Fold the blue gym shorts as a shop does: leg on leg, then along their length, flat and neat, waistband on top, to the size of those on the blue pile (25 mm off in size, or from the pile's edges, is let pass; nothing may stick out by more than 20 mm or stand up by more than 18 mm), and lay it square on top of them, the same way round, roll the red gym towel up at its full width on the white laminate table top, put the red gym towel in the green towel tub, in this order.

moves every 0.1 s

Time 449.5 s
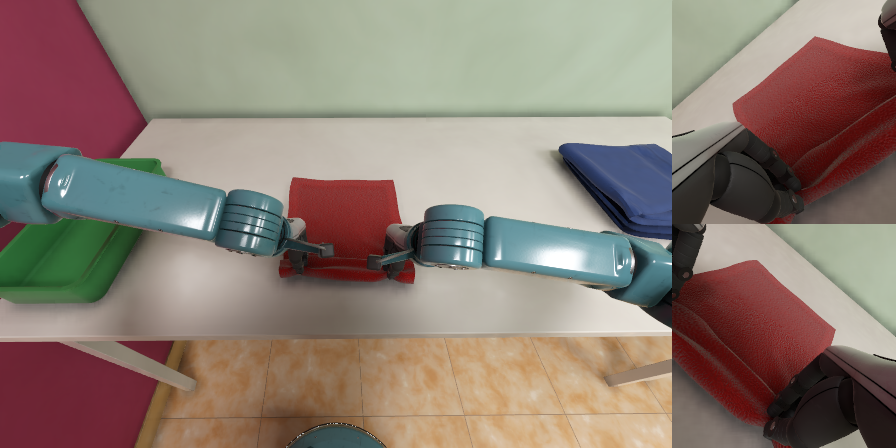C550 R528611318492599485499515599001t514536625i520553626m504552625e604565284 L485609319508598482500482402001t514462625i521446626m504445626e410537297 E500550

R499496509486500500500 L500496509487500500500
R500497509485501500500 L500497509487500500500
R500498509485500500500 L500498510487500500500
R500500509486500500500 L500500510487500500500
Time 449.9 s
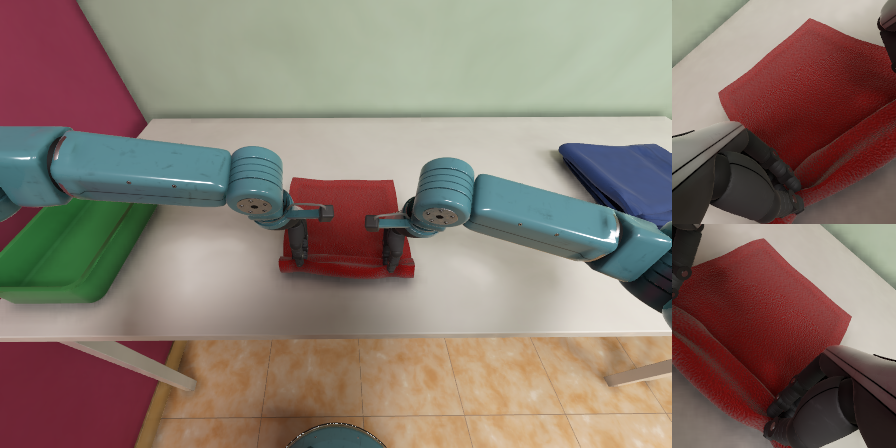C550 R528609321492593464500536593001t514536625i520552626m505552625e601562288 L484607322508593463501463407001t514462625i521446625m504446626e411535297 E500550

R500502509486500500500 L500501510486500500500e509500504
R500503510486500500500 L500503509486500500500
R500503510486500500500e486495510 L500504510487500500500
R500504509486500500500 L500505509487499500500
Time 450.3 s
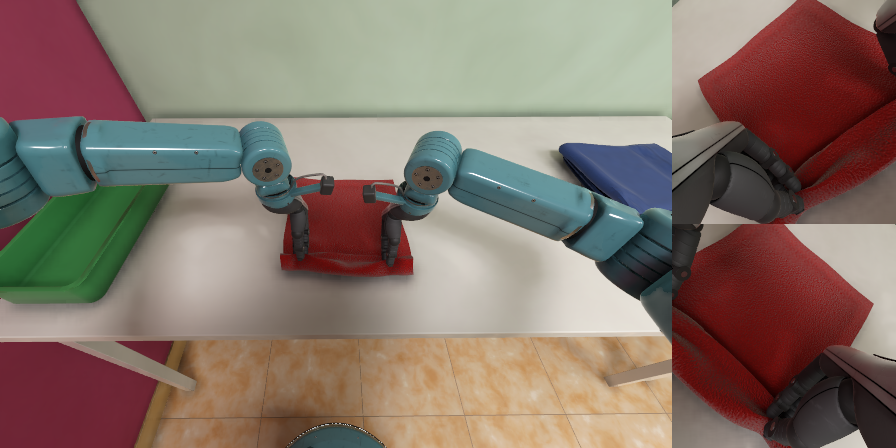C550 R528610324492585448500552585001t514536625i520552626m505551624e595561292 L484607325509585447500447415001t514462626i521447625m504446626e416537299 E500550

R500505508486500500500 L500505509487499500500
R500505507489500500500 L500506508490500500500
R500505507493500500500 L500507507493500500500
R500505505496500500500 L500507505495500500500
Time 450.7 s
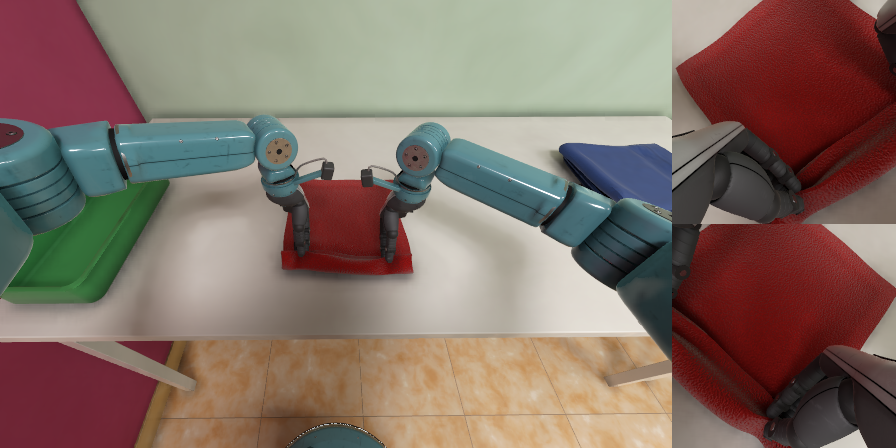C550 R528612327492573432500568574001t514536625i520552626m505551624e589561295 L484610329509574433501433426001t514462626i521447625m504446626e422541301 E500550

R500506504496500500500 L500506504496500500500
R500505503497500499500 L500505503497500500500
R500504502498500499500 L500504502498500500500
hold
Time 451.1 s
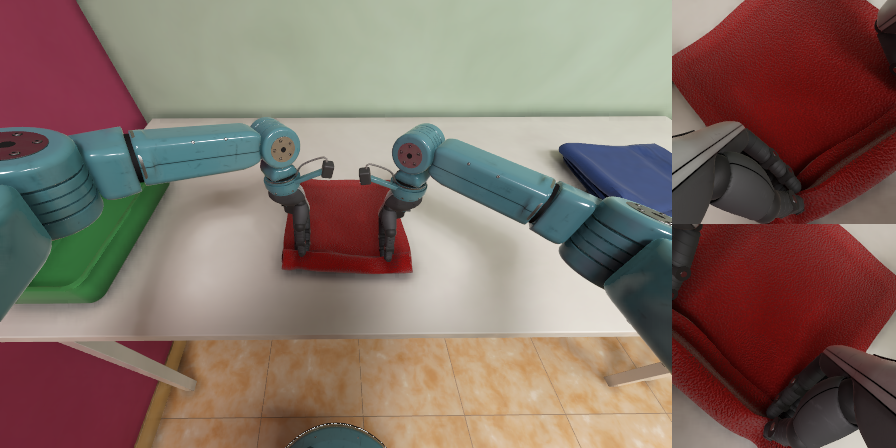C550 R528613328493570429500571570001t514535625i520552626m505551624e586561296 L484612330509570430501429429001t514463626i521447625m504446626e425543301 E500550

L500501500
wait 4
R501501500
hold
hold
hold
R500499500 L500499500
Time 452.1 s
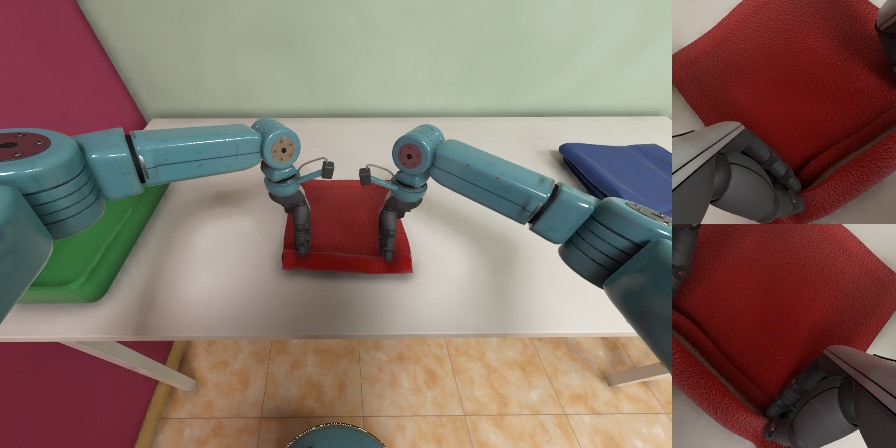C550 R528614328493570429500571570001t514535625i520552626m505551624e586561296 L484612330509570430501429429001t514463626i521447625m504446626e425543301 E500550

R500497500 L500497500
R500494501 L500495501
R500493501500500501500 L500494501
R499492502 L500494502
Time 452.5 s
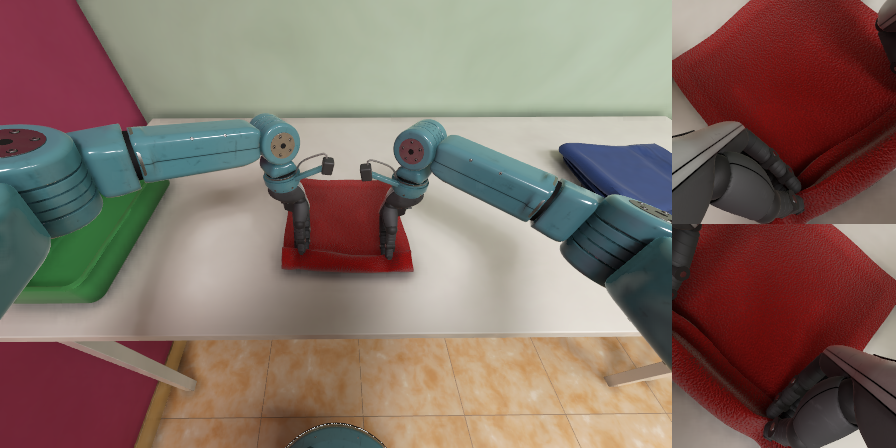C550 R528611328492570429500571570001t514535625i520552626m505551624e586560296 L484610330509570430501429429001t514463626i521447625m504446626e425542301 E500550

R499493503 L500494502
R499495503 L500496503
R499497504 L500498504
R500498505501500501500 L500499505
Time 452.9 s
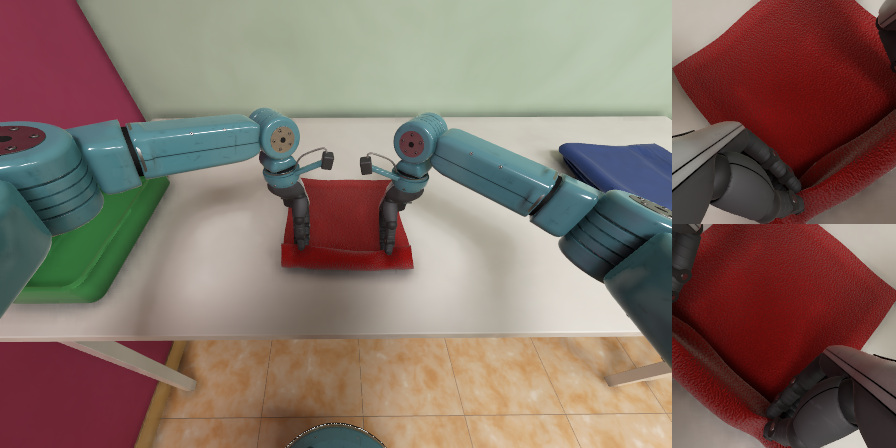C550 R528609330492570429500571570001t514535625i520552626m505551624e586559296 L484608332509570430501429429001t514463626i521447625m504446626e425541301 E500550

R500499507 L500500506
R500500508500500500500 L500500507
R499501508 L500501508
R500501507 L500501508
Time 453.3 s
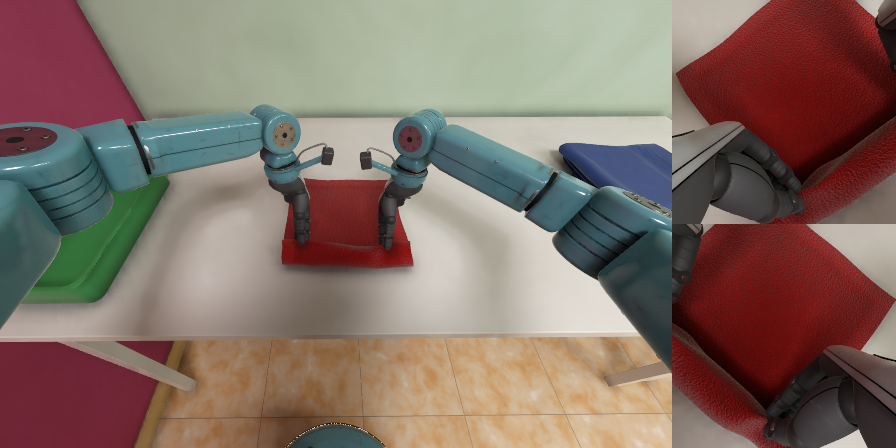C550 R528609333491570429499571570001t514535625i520552626m505551624e584559297 L484608334509570430501429429001t514463626i521447625m504446626e427542302 E500550

R500501507502500500500 L500502506501500500500
R500502506 L500503505502500500500
R500503505503500500500 L499505505503500500500
R500504504 L500505505
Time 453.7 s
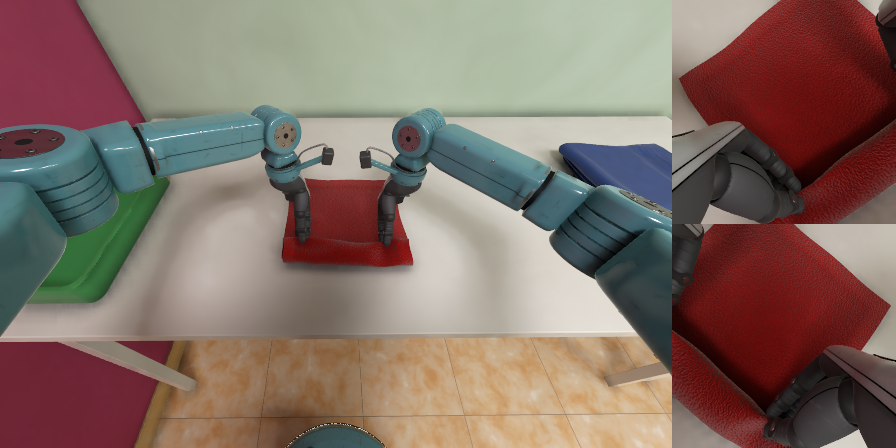C550 R528610335491572431499569572001t514535625i520552626m505551624e583558298 L484610337509572431501431428001t514463626i521447625m504446626e429543302 E500550

R500505504502500500500 L500505504502500500500
R500504503 L500504503502500500500
R500503501501500500500 L500504501
R500502500 L500502501
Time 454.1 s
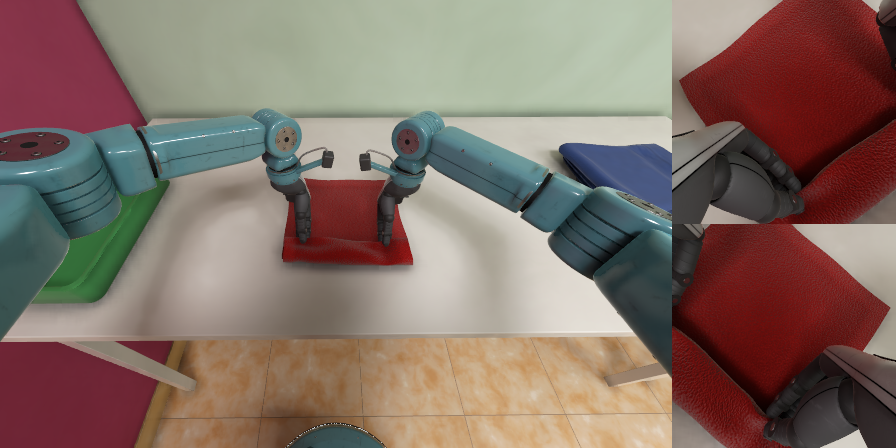C550 R528612336491574433499567574001t514536625i520552626m505551624e582559297 L484612338509574433501433426001t514463626i521447625m504446626e429543302 E500550

hold
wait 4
L500500499
hold
hold
